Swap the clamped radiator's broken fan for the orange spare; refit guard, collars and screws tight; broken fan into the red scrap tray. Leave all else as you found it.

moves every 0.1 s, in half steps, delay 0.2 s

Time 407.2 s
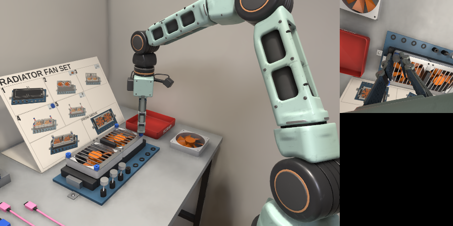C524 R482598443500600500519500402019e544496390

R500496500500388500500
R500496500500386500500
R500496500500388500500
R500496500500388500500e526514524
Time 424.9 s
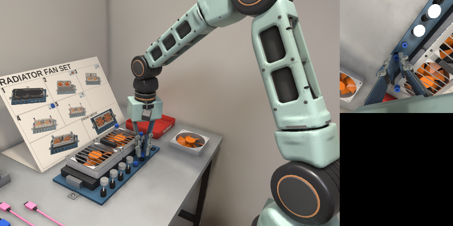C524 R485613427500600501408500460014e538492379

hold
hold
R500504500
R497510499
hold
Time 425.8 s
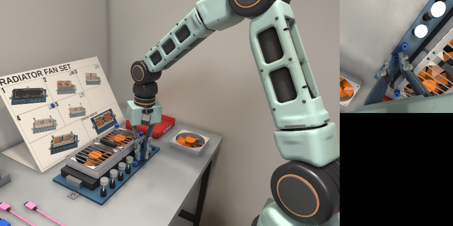C524 R484616427500600501408500460014e538493381

hold
hold
hold
R500486500
R500462500
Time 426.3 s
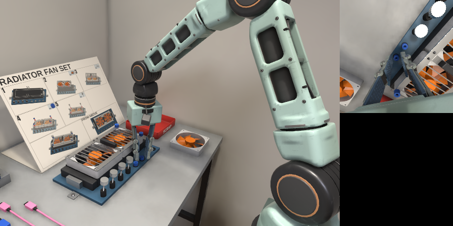C524 R484616427500600501408500460025e538493381

R500438500
R500420500
R499424503
R494446507
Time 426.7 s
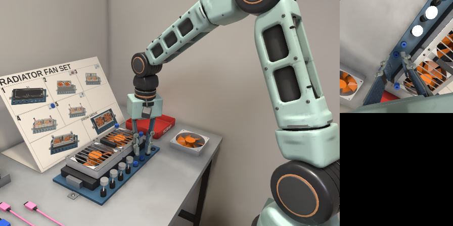C524 R484608427499600501408500460025e540490378

R484468519
R468486535
R451498552
R437500566
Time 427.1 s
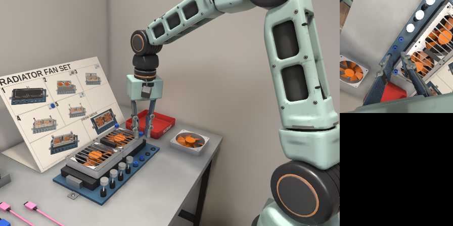C524 R483595429499600501408500460025e542488375

R429500574
R428502576
R438504564
R453506550
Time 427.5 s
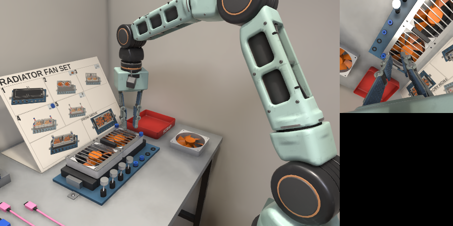C524 R470594442500600500408500460025e532498386

R468510535
R482520520
R491520510
R497510503
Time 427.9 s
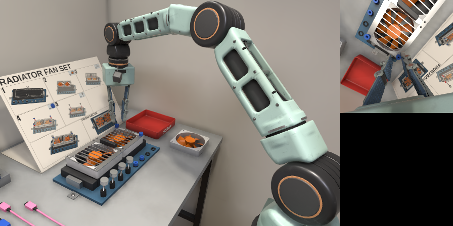C524 R459596454500600500408500460025e523511395

hold
hold
hold
R500508500
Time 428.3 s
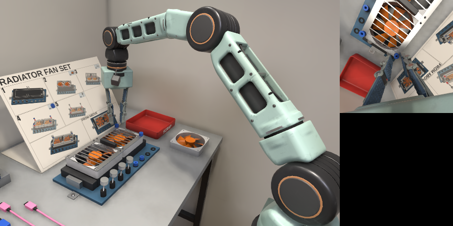C524 R458599455500600501408500460025e522513396

R500516500
R500518500
R498514501
R500508500
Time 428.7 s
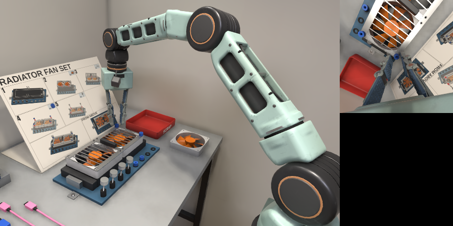C524 R458600455500600501408500460025e522513396

R500504500
hold
hold
R500500500500500500484
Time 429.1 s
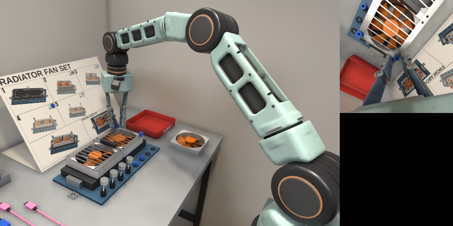C524 R458602455500600501408500460025e522513397

hold
hold
hold
hold
hold
